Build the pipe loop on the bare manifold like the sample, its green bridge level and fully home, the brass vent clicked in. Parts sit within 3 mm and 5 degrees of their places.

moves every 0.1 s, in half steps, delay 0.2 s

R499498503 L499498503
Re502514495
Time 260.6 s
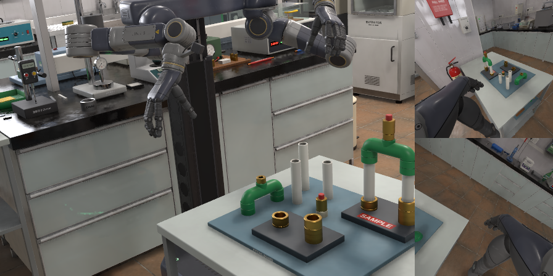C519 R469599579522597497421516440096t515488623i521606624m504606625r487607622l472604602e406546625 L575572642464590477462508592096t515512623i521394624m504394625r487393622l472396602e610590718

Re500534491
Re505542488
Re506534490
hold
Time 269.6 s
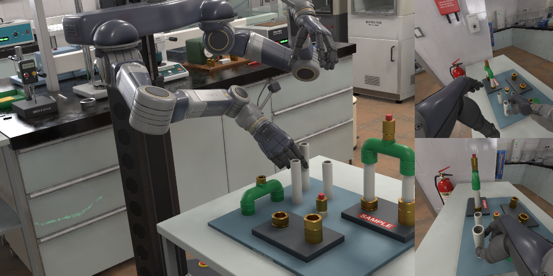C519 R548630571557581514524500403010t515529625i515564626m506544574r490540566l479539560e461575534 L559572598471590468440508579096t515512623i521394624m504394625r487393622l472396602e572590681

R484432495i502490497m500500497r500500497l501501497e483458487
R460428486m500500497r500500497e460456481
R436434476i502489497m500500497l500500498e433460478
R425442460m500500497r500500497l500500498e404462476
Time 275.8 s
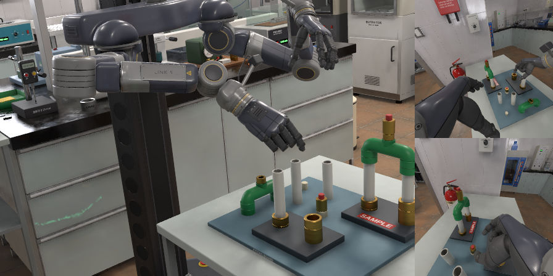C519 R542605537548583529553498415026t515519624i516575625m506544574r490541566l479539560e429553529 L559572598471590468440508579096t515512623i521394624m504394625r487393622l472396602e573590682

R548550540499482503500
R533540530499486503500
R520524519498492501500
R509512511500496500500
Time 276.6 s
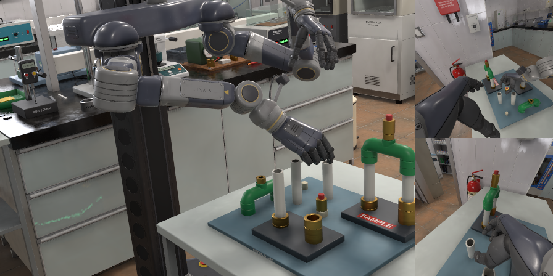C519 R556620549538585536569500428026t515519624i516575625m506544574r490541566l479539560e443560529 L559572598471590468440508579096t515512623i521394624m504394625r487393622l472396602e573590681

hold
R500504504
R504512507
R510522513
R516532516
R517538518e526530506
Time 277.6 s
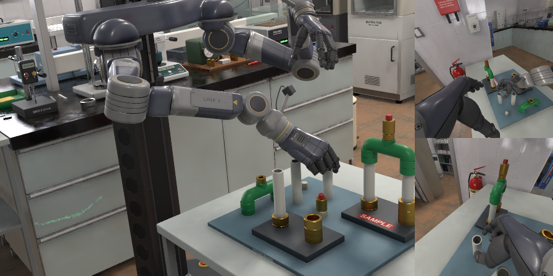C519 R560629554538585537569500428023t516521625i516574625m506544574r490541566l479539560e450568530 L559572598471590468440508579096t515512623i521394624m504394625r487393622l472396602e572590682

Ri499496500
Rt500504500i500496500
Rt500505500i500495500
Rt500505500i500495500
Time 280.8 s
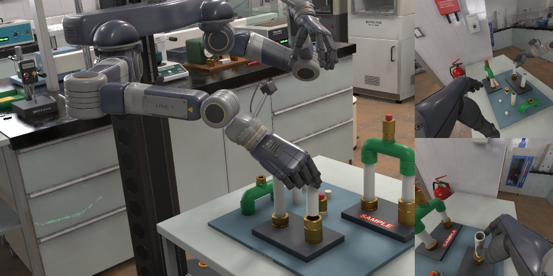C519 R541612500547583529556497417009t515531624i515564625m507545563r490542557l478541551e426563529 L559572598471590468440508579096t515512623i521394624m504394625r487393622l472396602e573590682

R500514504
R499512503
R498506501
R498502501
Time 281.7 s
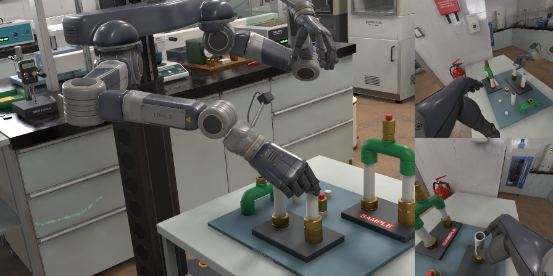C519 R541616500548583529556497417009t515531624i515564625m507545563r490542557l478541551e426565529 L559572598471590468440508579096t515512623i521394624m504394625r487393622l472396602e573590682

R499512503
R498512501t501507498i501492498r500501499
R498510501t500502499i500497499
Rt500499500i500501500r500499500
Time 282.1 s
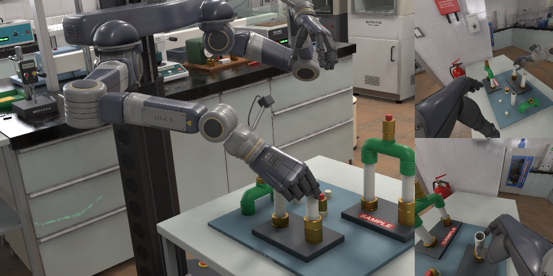C519 R541619500548583529556497417009t515531624i515564625m507545563r490542556l478541551e426567529 L559572598471590468440508579096t515512623i521394624m504394625r487393622l472396602e573590682

Rt500498500i500503500r500499500
Rt500497500i500504500
Rt500496500i500504500
Rt500491500i500508500m500499505r500499502l500500503
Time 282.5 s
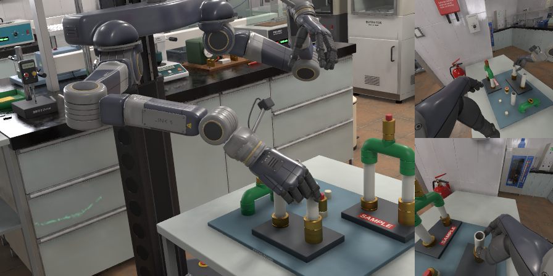C519 R541619500548583529556497417012t515528624i515567625m507545563r490542556l478541551e426568529 L559572598471590468440508579096t515512623i521394624m504394625r487393622l472396602e573590682

Rm500499506r500499506l500499503
R496492500t500494500i500505500m500500506l501498506e500496500
R492482498m500500506l500499504e496490500
R482466496499498498500t500496500i500503500m500500505r500500502l500500503e487488501
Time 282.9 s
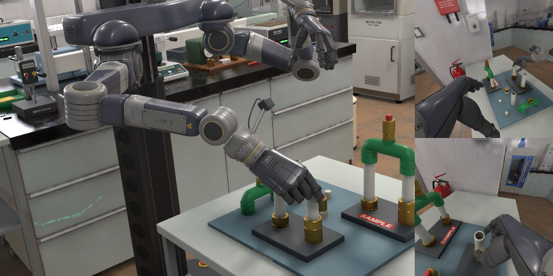C519 R541619499548583529556497417024t515520624i515574625m507544568r490540561l478540554e426567529 L559572598471590468440508579096t515512623i521394624m504394625r487393622l472396602e573590682

R473452497m500499504r500500502l500500502e474486503
R466452517502494499500r500500502l501499502e468484504
R464458546503490498500r500500502l501500502e458484507
R463470569503486498500r500500502l500500501e453490510
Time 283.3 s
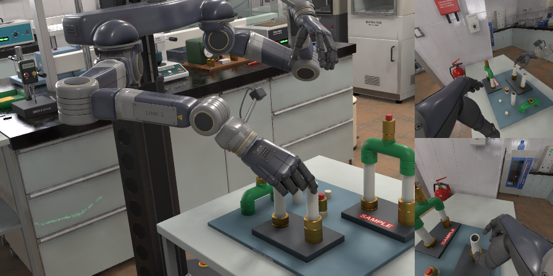C519 R535610500548582530557497418028t515517624i515577625m507543573r490540564l478539558e420563530 L559572598471590468440508579096t515512623i521394624m504394625r487393622l472396602e573590682

R461478582503484498500l500500501e448496513
R458490588505484497500e447502516
R459500590505482497500
R460512587505482497500
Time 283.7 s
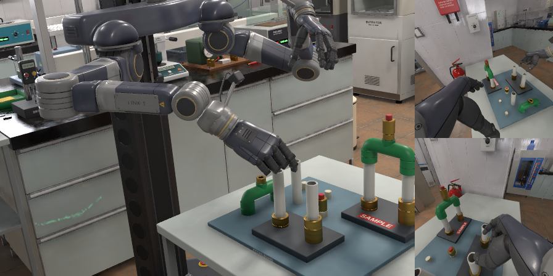C519 R527606517546581537566498425029t515516624i515577625m507543574r490540566l479539560e408561533 L559572598471590468440508579096t515512623i521394624m504394625r487393622l472396602e573590682

R460526584505484497500m500500501e461526520
R465544577506486499500
R469558568506486499500
R476562555503488498500
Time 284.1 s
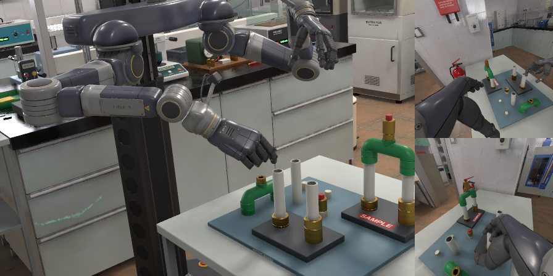C519 R518611535542578546574499433029t515516624i515577625m507543574r490540566l479539560e399567538 L559572598471590468440508579096t515512623i521394624m504394625r487393622l472396602e573590682

R482556542502492499500e489538513
R486542528502494499500e493522508
R492526518e496512505
R494512510e499508503
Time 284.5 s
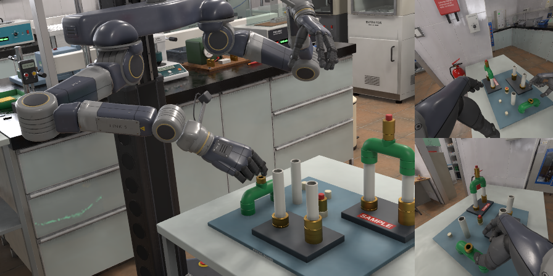C519 R514623544540577550579499438029t515516624i515577625m507543574r490540566l479539560e395575541 L559572598471590468440508579096t515512623i521394624m504394625r487393622l472396602e573590682

hold
R498500501
hold
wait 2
R506508506
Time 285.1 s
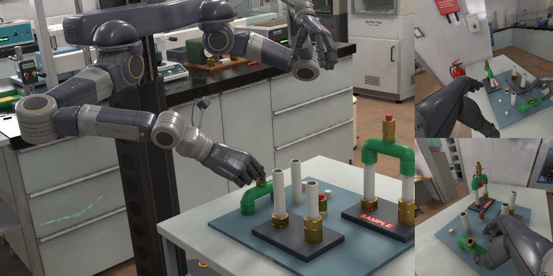C519 R513625546540577550579499439029t515516624i515577625m507543574r490540566l479539560e394576542 L559572598471590468440508579096t515512623i521394624m504394625r487393622l472396602e573590682

R512518514
R520532523
R526542529501500502500t500504500i500496500
R519536526
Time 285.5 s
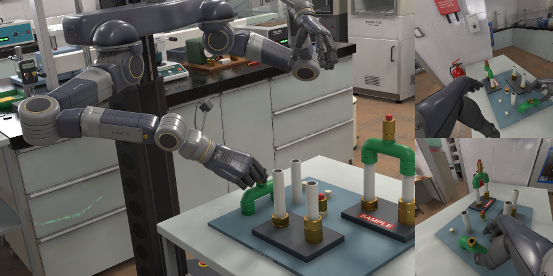C519 R516629548540577550579499439029t515516624i515577625m507543574r490540566l479539560e397578540 L559572598471590468440508579096t515512623i521394624m504394625r487393622l472396602e573590682

R513524518t500504500i500496500e519512494
R506510510t500504500i500496500
Ri500496500
Rt500503500i500496500
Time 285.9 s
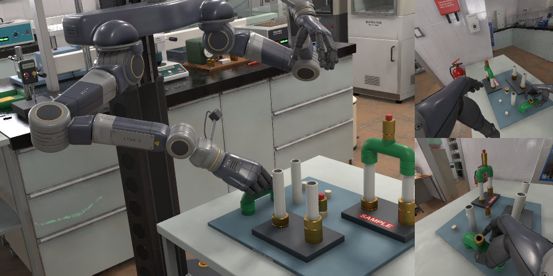C519 R520635552539577551579500439022t515520624i515573625m507543574r490540566l479539560e401581539 L559572598471590468440508579096t515512623i521394624m504394625r487393622l472396602e573590682

Rt500503500i500496500
Ri500496500
Rt500503500i500496500
R498500501t500503500i500496500
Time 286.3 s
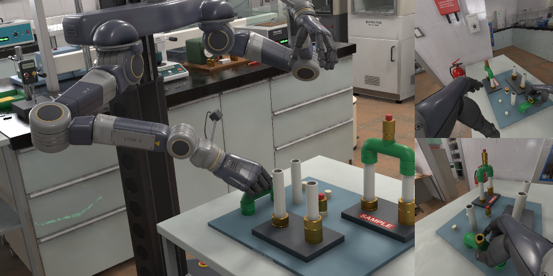C519 R520635552539577551579500439016t515524624i515568625m507543574r490540566l479539560e401581539 L559572598471590468440508579096t515512623i521394624m504394625r487393622l472396602e573590682

Rt500503500i500496500
R500500500t500499500i500499500
Rt500503500i500496499m500500499l500500499
Rt500508498i501492497m500500497r500500497l501500497
Rt500512498i501490497
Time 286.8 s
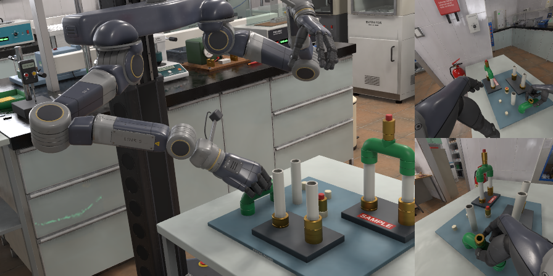C519 R520635552539577551579500439014t515525624i515565625m507543574r490540566l479539560e401581539 L559572598471590468440508579096t515512623i521394624m504394625r487393622l472396602e573590682

R498494501m500500497r500500497
R497482502i502490498m500500497r500500497l501500497
R497462499499504498500t501511497m500500497
R496438493500510500500m500500497r500500497
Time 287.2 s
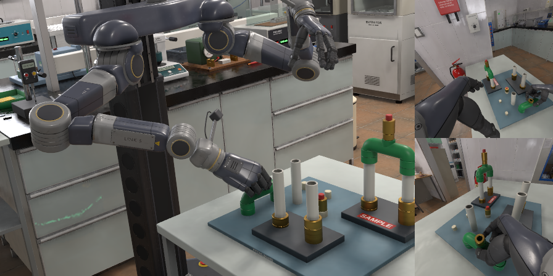C519 R519634552539577551579500439012t514527624i515564625m507543571r490540562l479539556e401580539 L559572598471590468440508579096t515512623i521394624m504394625r487393622l472396602e573590682

R492420482500518500500i501489497m500500497r500500497l500500498e484466500
R489410472500528500500e480464502
R488408466500534500500t502510498m500500497r500501497l500501498e481472504
R487412464500538500500e489474501
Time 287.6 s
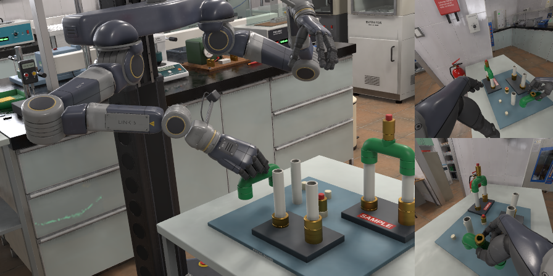C519 R518618547546577545570500428012t514527624i516565626m507543567r490540559l479539553e397574539 L559572598471590468440508579096t515512623i521394624m504394625r487393622l472396602e573590682

R492424465500538500500m500500497l500501499e504478495
R500440468502538499500e515488489
R507458471502536499500m500501498r499501499l500501499e528492484
R512474473499536498500e539498480
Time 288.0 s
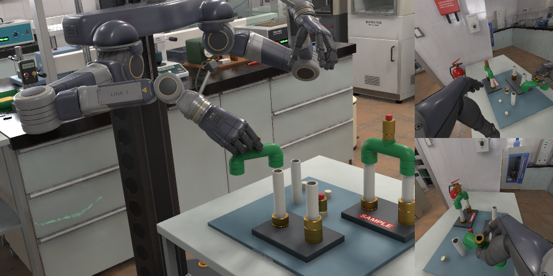C519 R517602538557577530546500411012t515527624i515564625m507544564r490541557l479540552e397570539 L559572598471590468440508579096t515512623i521394624m504394625r487393622l472396602e573590682

R515482473499538498500e549498477
R518488474500538500500e557498475
R518490476500538500500r500501499l500501500e564494475
R518490476500536500500e563494478
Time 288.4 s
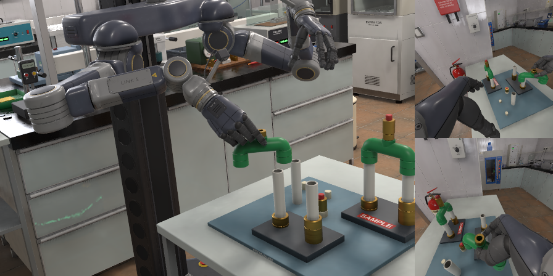C519 R520597531563577513520500402013t515527624i515564625m507544563r490542556l478541551e407569534 L559572598471590468440508579096t515512623i521394624m504394625r487393622l472396602e573590682

R518490474500536500500e565492482
R518490476500538500500e571490483
R518490476500538500500e573488487
R520490475500538500500e572488489
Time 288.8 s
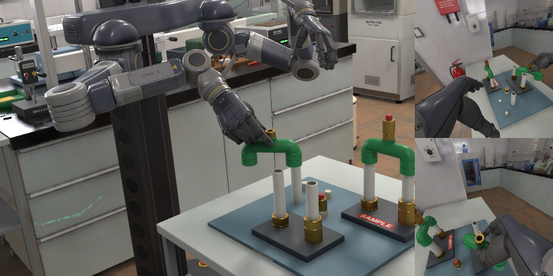C519 R525596525564577495492501400013t515527624i515564625m507544563r490543556l478542551e421567530 L559572598471590468440508579096t515512623i521394624m504394625r487393622l472396602e572589682

R520490475498538501500e571484492
R520490475498536501500
R519490473500536500500
R518490474500536500500
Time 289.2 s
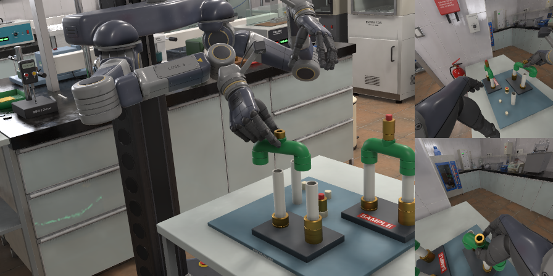C519 R529594518560577477464500407013t515527624i515564625m507544563r490543556l478542551e436564528 L559572598471590468440508579096t515512623i521394624m504394625r487393622l472396602e573590682

R517492477500534500500
R515496482499528498500e551492508
R509504488499520498500
R502514495
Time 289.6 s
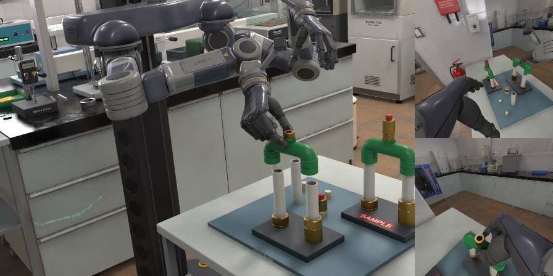C519 R533593512553576463442501419013t515527624i515564625m507544563r490543556l478542551e449563530 L559572598471590468440508579096t515512623i521394624m504394625r487393622l472396602e573590682

R499516498
R498508501500500500500
hold
hold
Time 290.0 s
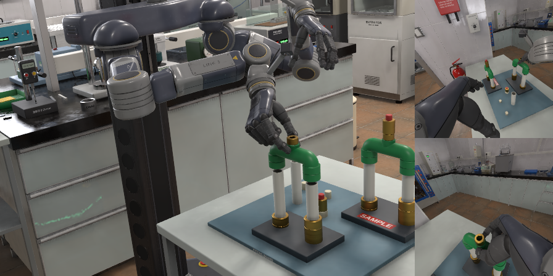C519 R534595511551576461439501421013t515527624i515564625m507544563r490543556l478542551e451564530 L559572598471590468440508579096t515512623i521394624m504394625r487393622l472396602e573590682

hold
R498502501498502501500
R496506500
R496510500
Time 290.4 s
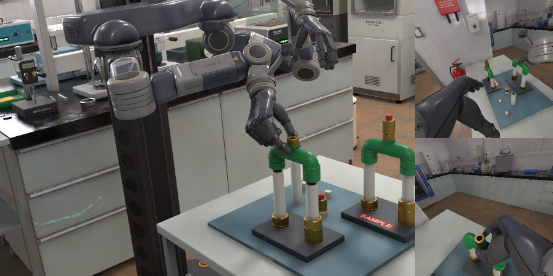C519 R534596511551576460438500421013t515527624i515564625m507544563r490543556l478542551e452565530 L559572598471590468440508579096t515512623i521394624m504394625r487393622l472396602e573590682

R498512501
R498512501
R498512501
R498508501
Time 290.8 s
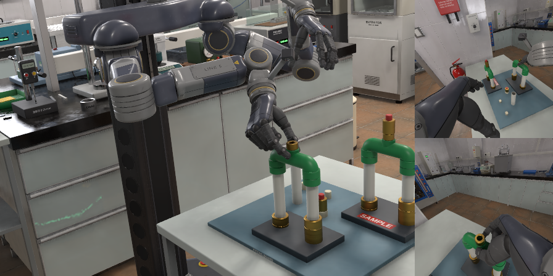C519 R533599510550576460438500422013t515527624i515564625m507544563r490543556l478542551e452566530 L559572598471590468440508579096t515512623i521394624m504394625r487393622l472396602e573590682

hold
hold
hold
hold
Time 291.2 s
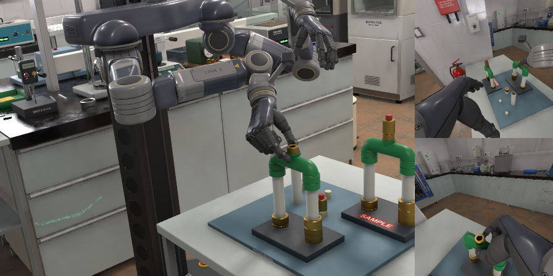C519 R533600510550576460438500422013t515527624i515564625m507544563r490543556l478542551e451567530 L559572598471590468440508579096t515512623i521394624m504394625r487393622l472396602e573590682

R499502503
R499506503
R497510502
R497510502t501508498i501492498
